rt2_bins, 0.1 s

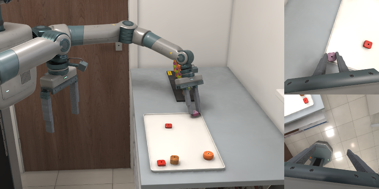R 486 -191 1075, 0 0 -100, 0 -100 0, 128. L 747 472 855, 32 -25 -91, -61 -79 0, 33. Base. Camera 1161 -1058 1644, -37 83 -41, 91 41 0

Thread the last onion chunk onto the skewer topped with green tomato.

0 128 128 128 128 128 128 0 124 136 138 128 128 139 192 128 128 128
